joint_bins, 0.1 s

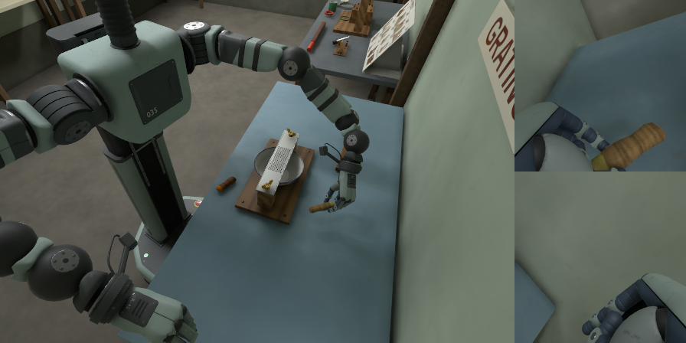R joints 154 75 24 110 24 5 -74, 557 -349 261, 40 11 -91, 88 23 41, 0, tips 18 37 67, 15 40 105, 5 37 63, -8 34 56. L joints 94 17 12 47 -41 -38 -23, 605 145 55, -29 -31 -90, -72 69 0, 10, tips 13 -23 104, 13 -53 105, 6 -37 55, -8 -34 50. Torso joints 741. Base. Camera 696 -377 751, -37 55 -75, 82 57 1

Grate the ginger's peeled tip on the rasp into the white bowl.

128 128 128 128 128 128 128 0 128 128 128 128 128 128 128 128 128 128 128 128 130 128 127 130 128 128 129 0 128 128 128 128 128 128 128 128 128 128 128 128 128 128 128 128
